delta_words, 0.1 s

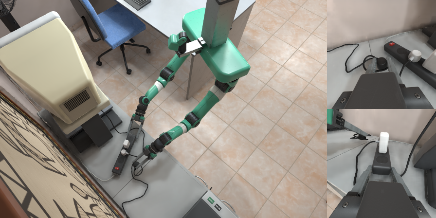R -229 1512 576, -32 35 -88, -94 0 34, 56. L -191 1464 372, -74 47 -49, -55 0 84, 30. Base. Camera 1534, -1 89 45, 100 2 0

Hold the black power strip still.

R right 3 away 2 tipaway 0 close 10 L left 25 down 2 away 22 tipaway 1 cw 4 tipright 1 close 30 B500500500
